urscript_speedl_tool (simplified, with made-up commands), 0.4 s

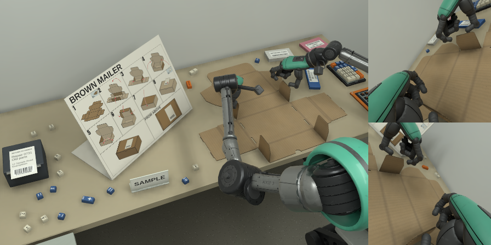R 365 1023 1236, -15 99 5, -91 -16 39, 22, tips 19 23 105, 16 78 107, 6 43 75, -10 41 66, -21 39 60. L 180 1023 1150, 5 99 14, -29 15 -95, 23, tips 20 -22 104, 16 -78 107, 6 -43 74, -10 -40 66, -21 -39 60. Base. Camera 1089, 0 70 71, 100 0 0

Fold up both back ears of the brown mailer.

right: speedl(in_tool([0.064, 0.051, 0.063, 0.01, -0.01, 0.08]), a=5)
right: rq_move(172)
right: set_thumb([-0.006, -0.005, 0.004])
right: set_index([0.000, 0.000, 0.000])
right: set_middle([0.000, 0.000, 0.000])
right: set_ring([0.000, 0.000, 0.000])
right: set_little([0.000, 0.000, 0.000])
left: speedl(in_tool([0.064, -0.051, 0.063, -0.01, -0.01, -0.05]), a=5)
left: rq_move(174)
left: set_thumb([-0.008, 0.005, 0.002])
left: set_index([0.000, 0.000, 0.000])
left: set_middle([0.000, 0.000, 0.000])
left: set_ring([0.000, 0.000, 0.000])
left: set_little([0.000, 0.000, 0.000])
set_base([0.002, 0.000, -0.001])
